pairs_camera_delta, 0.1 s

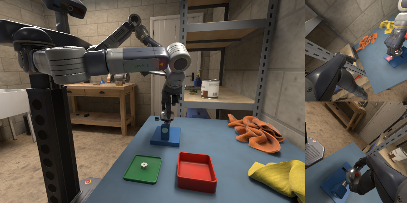R 59 47 589, 1 98 21, -3 -21 98, 50, tips 14 15 124, 24 80 126, 6 79 125, -10 43 56, -22 42 50. L 14 -203 772, 1 98 21, -98 -3 19, 96, tips 15 12 123, 23 -106 124, 6 -106 125, -10 -40 66, -21 -39 60. Base. Camera 279, -1 -98 -21

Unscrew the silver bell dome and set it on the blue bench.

R: position x=+0 y=+1 z=+0 rotation rx=-0.7 ry=-15.7 rz=-3.0 grip=-15 thumb thumb_x=+2 thumb_y=+25 thumb_z=-5 index index_x=-1 index_y=-13 index_z=-2 middle middle_x=+0 middle_y=-13 middle_z=-3 ring ring_x=+0 ring_y=+0 ring_z=+0 little little_x=+0 little_y=+0 little_z=+0 | L: position x=+0 y=+0 z=+0 rotation rx=+0.0 ry=+0.0 rz=+0.1 thumb thumb_x=+0 thumb_y=+0 thumb_z=+0 index index_x=+0 index_y=+0 index_z=+0 middle middle_x=+0 middle_y=+0 middle_z=+0 ring ring_x=+1 ring_y=+0 ring_z=+0 little little_x=+0 little_y=+0 little_z=+0 | base forward=+0 left=+0 turn_left=+0.0
